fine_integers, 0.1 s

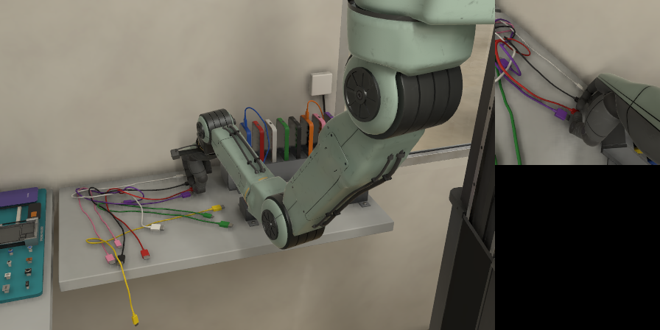R 395 -627 851, 0 -1 -100, 36 -93 1, 0, tips 22 43 128, 25 69 130, 8 54 76, -14 51 68. Camera 285 672 1612, -2 -88 -47, -100 2 -1
39484,-62661,85078,30782,5731,1,0,2241,4308,12835,2459,6912,12981,815,5356,7646,-1360,5067,6835

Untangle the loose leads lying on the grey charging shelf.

39415,-62586,85709,30864,5747,-37,0,2354,5388,12290,2608,5919,12538,815,5375,7591,-1361,5142,6729
